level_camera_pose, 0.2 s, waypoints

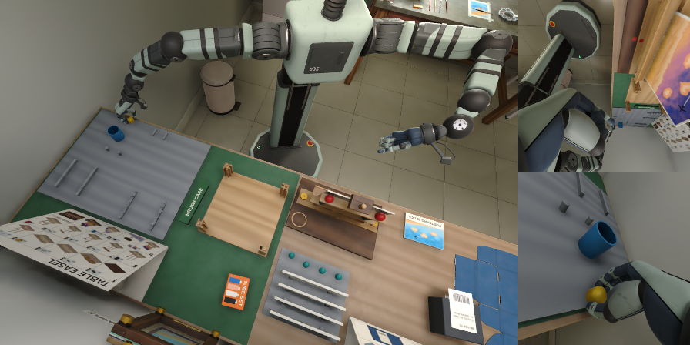R -553 939 689, 1 100 0, -91 1 -41, 22, tips 13 21 105, 20 56 105, 5 55 105, -8 34 56. L 403 655 383, -93 6 -37, 15 -84 -52, 0, tips 18 -37 68, 14 -40 105, 5 -37 63, -8 -34 56. Base. Camera 962, 3 91 42, 100 -3 0
R362735422501600500409501459022t500500500i500500500m500500500r500500500 L601664346407506463515416448000t500500500i500500500m500500500r500500500 B500500500

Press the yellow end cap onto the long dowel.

R362735422501600500409501459006t500499500i500496500m500500501 Lr500500501
